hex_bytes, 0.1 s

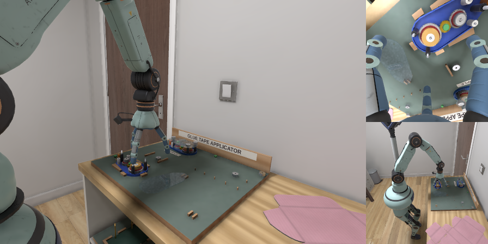R -124 263 649, -1 100 -1, 27 1 96, 142, tips 0 -81 147, 69 40 147, -69 40 147. Base. Camera 357, 1 23 97, 100 -4 0

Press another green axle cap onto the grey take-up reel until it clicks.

8B68467C580080080021B800800800800800800800800800800800800
